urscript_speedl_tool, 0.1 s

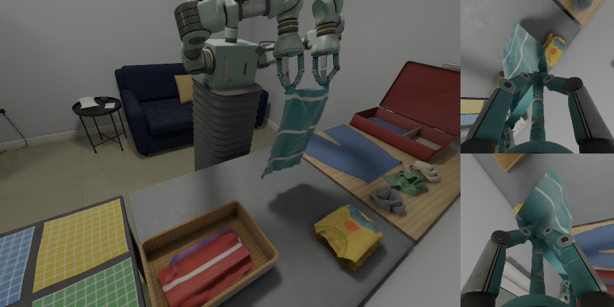R 209 194 630, 20 93 -32, 50 19 84, 0, tips 0 -11 146, 3 3 147, -6 4 146. L 363 195 723, 19 93 -32, 98 -18 5, 0, tips 0 9 145, 5 -3 146, -9 -3 146. Base. Camera 1492, 5 61 79, 100 -8 0

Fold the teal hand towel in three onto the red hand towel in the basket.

speedl(in_tool([0.004, -0.011, 0.003, 0.00, 0.00, 0.00]), a=5) # right
rq_move(181) # right
set_thumb([0.000, 0.000, 0.000]) # right
set_index([0.000, 0.000, 0.000]) # right
set_middle([0.000, 0.000, 0.000]) # right
speedl(in_tool([-0.008, -0.008, 0.002, 0.00, 0.00, 0.00]), a=5) # left
rq_move(187) # left
set_thumb([0.000, 0.000, 0.000]) # left
set_index([0.000, 0.000, 0.000]) # left
set_middle([0.000, 0.000, 0.000]) # left
set_base([0.002, -0.153, -0.02])
